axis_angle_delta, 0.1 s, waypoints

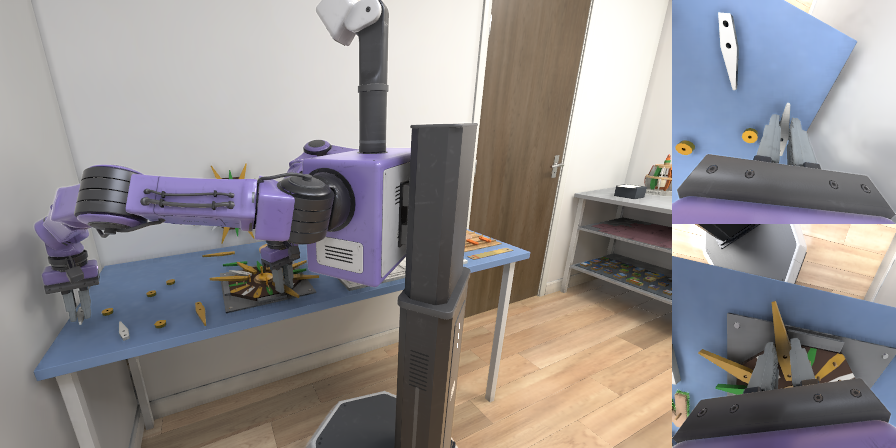R 289 61 30, -1 -4 -100, 24 97 -4, 21. L 617 421 43, 3 5 -100, 43 90 6, 15. Base. Camera -257 673 455, 50 -82 -29, -86 -51 -2

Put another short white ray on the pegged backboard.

right position: 0.0 0.0 -0.2; rotation: 0.39 0.91 -0.12 0.6; gripper: 0.0
left position: 0.1 0.0 0.5; rotation: -0.18 0.98 0.00 0.2; gripper: 0.0
base: 0.0 0.0 0.0
